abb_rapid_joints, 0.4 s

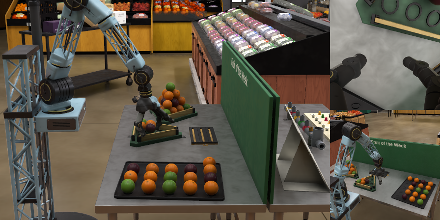R joints 44 18 27 131 -4 28 -54, 526 -136 101, 10 8 -99, 77 62 13, 68, tips 0 -47 176, 30 124 157, 0 44 178, -30 121 160. Torso joints 486. Base. Camera 486 -2325 845, 5 96 -28, 100 -5 -1
MoveAbsJ [43.9,18.3,26.9,131.2,-4.0,28.5,-53.8], vmax, fine, tool0;
g_MoveTo 67.7;
Set_thumb [0.0,-46.6,175.9];
Set_index [30.3,124.4,157.2];
Set_middle [0.0,44.4,178.2];
Set_ring [-30.3,121.4,159.9];
Set_torso [486.1];
Set_base [0.0,0.0,0.0];

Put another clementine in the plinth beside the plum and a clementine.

MoveAbsJ [50.7,22.5,24.1,123.8,-8.6,34.2,-65.5], vmax, fine, tool0;
g_MoveTo 68.6;
Set_thumb [0.0,-47.2,175.9];
Set_index [30.3,124.6,157.6];
Set_middle [0.0,44.9,178.2];
Set_ring [-30.3,124.3,157.2];
Set_base [-0.1,0.0,0.0];
